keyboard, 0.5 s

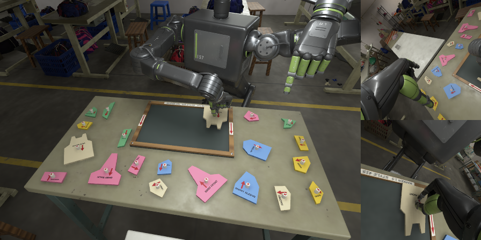R 132 564 643, 2 100 1, 55 -2 83, 1, tips 15 36 124, 16 58 126, 7 45 65, -10 41 57, -22 41 52. L 279 286 447, 0 100 0, 55 0 84, 72, tips 15 12 123, 16 -105 124, 6 -44 74, -10 -40 66, -22 -39 60. Base. Camera 608, -2 69 73, 100 3 0

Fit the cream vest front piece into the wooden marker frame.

R> d5 f2 i2 q3 l1 x1
